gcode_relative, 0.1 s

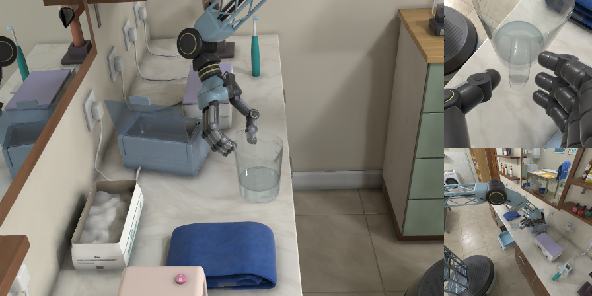R 784 -62 101, -37 60 -71, 85 53 1, 46, tips 0 -36 176, 30 34 178, 0 34 178, -30 34 178. Camera 721 1110 872, 8 -83 -56, -100 -5 -6

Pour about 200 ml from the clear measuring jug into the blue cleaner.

G91 G1 X0.0 Y0.0 Z0.0 A0.0 B0.0 C0.0 S46.7
